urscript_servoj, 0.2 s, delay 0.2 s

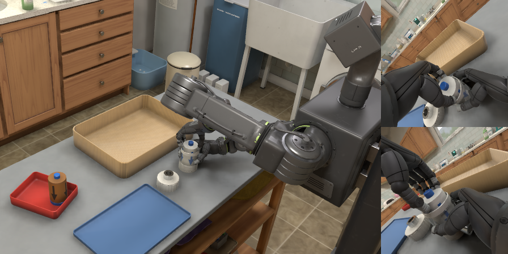R joints 31 33 -68 90 77 1 45, 503 26 846, 0 96 -28, 100 0 1, 57, tips 13 5 104, 18 74 106, 3 75 105, -10 76 102, -23 73 92. L joints 101 13 -126 106 52 -68 119, 504 20 898, 1 0 -100, -99 -17 -1, 46, tips 13 -10 104, 18 -69 105, 3 -69 105, -11 -61 102, -23 -63 92. Torso joints 740. Base. Camera -212 1010 1800, 49 -67 -56, -76 -64 11
servoj([0.5440, 0.5797, -1.1784, 1.5716, 1.3514, 0.0231, 0.7871]) # right
rq_move(75) # right
set_thumb([0.013, 0.005, 0.104]) # right
set_index([0.018, 0.074, 0.106]) # right
set_middle([0.003, 0.075, 0.105]) # right
set_ring([-0.010, 0.076, 0.102]) # right
set_little([-0.023, 0.073, 0.092]) # right
servoj([1.7631, 0.2199, -2.1984, 1.8556, 0.9003, -1.1910, 2.0830]) # left
rq_move(109) # left
set_thumb([0.013, -0.010, 0.104]) # left
set_index([0.018, -0.069, 0.105]) # left
set_middle([0.003, -0.069, 0.105]) # left
set_ring([-0.011, -0.061, 0.102]) # left
set_little([-0.023, -0.063, 0.092]) # left
set_torso([0.740])
set_base([0.000, 0.000, 0.0000])

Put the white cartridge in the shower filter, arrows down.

servoj([0.5434, 0.5799, -1.1769, 1.5727, 1.3537, 0.0210, 0.7891]) # right
rq_move(122) # right
set_thumb([0.015, 0.043, 0.095]) # right
set_index([0.017, 0.056, 0.104]) # right
set_middle([0.004, 0.065, 0.104]) # right
set_ring([-0.009, 0.070, 0.102]) # right
set_little([-0.022, 0.070, 0.092]) # right
servoj([1.7712, 0.2239, -2.1931, 1.8615, 0.9086, -1.1933, 2.0766]) # left
rq_move(84) # left
set_thumb([0.013, -0.005, 0.104]) # left
set_index([0.018, -0.074, 0.105]) # left
set_middle([0.003, -0.074, 0.105]) # left
set_ring([-0.011, -0.068, 0.102]) # left
set_little([-0.023, -0.069, 0.092]) # left
set_base([0.000, 0.000, 0.0001])
